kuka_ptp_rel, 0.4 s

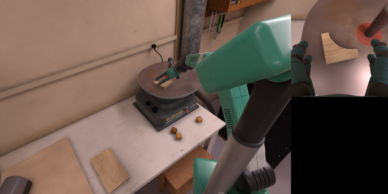R joints -28 33 83 31 26 47, 646 369 358, 46 49 -74, 73 -68 0, 126, tips 18 -74 147, 18 74 147, -18 74 146, -18 -74 147. Torso joints 913. Camera -266 283 956, 74 20 -64, 20 -98 -7

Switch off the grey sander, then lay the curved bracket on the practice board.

PTP_REL {A1 -0.22, A2 3.69, A3 -0.83, A4 3.21, A5 -2.53, A6 -3.40}
GRIP(109.8)
SET_thumb({thumb_x -0.1, thumb_y 12.1, thumb_z 0.0})
SET_index({index_x 0.0, index_y -12.9, index_z 0.2})
SET_middle({middle_x 0.0, middle_y -12.2, middle_z 0.2})
SET_ring({ring_x 0.0, ring_y 11.9, ring_z -0.1})
